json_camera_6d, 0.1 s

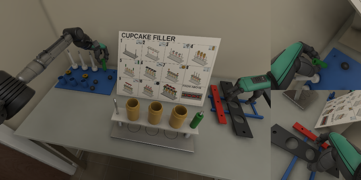R 453 47 578, 2 67 74, -98 -14 15, 64, tips 15 7 125, 24 86 126, 6 86 125, -10 40 66, -22 39 59. L -182 -162 733, 1 66 75, -53 64 -55, 14, tips 15 -34 124, 23 -62 125, 6 -63 125, -10 -40 61, -21 -40 55. Base. Head 11 43. Camera 1321, -2 -66 -75
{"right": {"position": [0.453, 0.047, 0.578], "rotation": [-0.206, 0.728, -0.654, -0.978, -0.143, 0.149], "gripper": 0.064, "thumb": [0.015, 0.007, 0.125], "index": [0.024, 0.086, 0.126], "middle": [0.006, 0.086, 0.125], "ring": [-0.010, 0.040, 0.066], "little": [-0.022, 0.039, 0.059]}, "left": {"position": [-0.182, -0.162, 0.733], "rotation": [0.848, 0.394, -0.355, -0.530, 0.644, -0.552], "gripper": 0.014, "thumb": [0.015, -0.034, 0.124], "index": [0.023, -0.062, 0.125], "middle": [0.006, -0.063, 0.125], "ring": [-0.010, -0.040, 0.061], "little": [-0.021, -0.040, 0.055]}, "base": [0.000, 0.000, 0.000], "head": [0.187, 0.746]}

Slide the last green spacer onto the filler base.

{"right": {"position": [0.453, 0.047, 0.578], "rotation": [-0.206, 0.728, -0.654, -0.978, -0.143, 0.149], "gripper": 0.064, "thumb": [0.016, 0.007, 0.125], "index": [0.024, 0.086, 0.126], "middle": [0.006, 0.086, 0.126], "ring": [-0.010, 0.040, 0.066], "little": [-0.022, 0.039, 0.059]}, "left": {"position": [-0.178, -0.168, 0.706], "rotation": [0.807, 0.438, -0.395, -0.590, 0.614, -0.525], "gripper": 0.000, "thumb": [0.016, -0.049, 0.119], "index": [0.023, -0.054, 0.123], "middle": [0.006, -0.056, 0.121], "ring": [-0.010, -0.040, 0.059], "little": [-0.021, -0.040, 0.053]}, "base": [0.000, 0.000, 0.000], "head": [0.188, 0.746]}
